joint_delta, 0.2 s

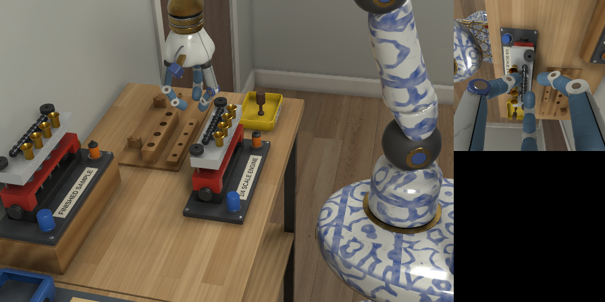R joints -17 9 -2 80 0 91 41, 460 108 244, 0 -1 -100, 90 -43 1, 25, tips 0 -21 147, 18 10 147, -17 10 146. Torso joints 429. Base. Camera 105 1057 872, 24 -77 -60, -96 -26 -5

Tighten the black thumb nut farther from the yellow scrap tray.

R507502524552500446307500t500500500i500500500m500500500
